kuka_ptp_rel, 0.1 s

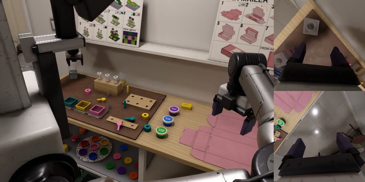R joints 108 36 -93 89 105 -98 54, 561 -188 327, 0 0 -100, 0 -100 0, 94. L joints 95 84 -104 51 80 -64 41, 387 875 155, 15 39 -91, 94 -35 0, 74. Torso joints 341. Base. Camera 50 -490 728, 44 74 -51, 86 -51 1

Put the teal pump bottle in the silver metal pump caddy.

R: PTP_REL {A1 -0.02, A2 -0.03, A3 0.01, A4 0.02, A5 0.02, A6 0.03, A7 0.06}
L: PTP_REL {A1 0.02, A2 -0.04, A3 0.02, A4 -0.16, A5 0.02, A6 -0.01, A7 -0.13}
SET_base({forward -4.7, left 7.3, turn_left -0.16})
